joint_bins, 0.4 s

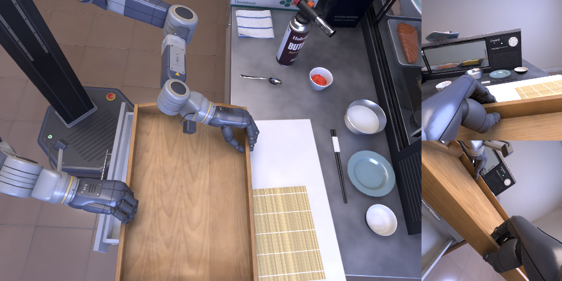R joints 13 58 -23 78 44 -74 -35, 665 -88 919, 43 9 -90, 56 75 34, 6, tips 16 33 124, 22 53 125, 4 54 126, -12 55 122, -27 55 109. L joints 25 78 -73 69 7 -79 107, 746 243 925, 65 3 -76, -43 -81 -40, 7, tips 13 -30 124, 20 -52 125, 3 -52 125, -12 -53 122, -28 -64 109. Torso joints 418. Camera 876 -69 1637, -26 32 -91, 68 73 6

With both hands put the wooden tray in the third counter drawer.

164 103 139 176 144 96 117 0 128 128 128 128 128 128 128 128 128 128 128 128 128 128 128 111 122 122 165 119 83 143 0 129 128 129 128 128 128 128 128 128 128 128 128 127 128 128 128
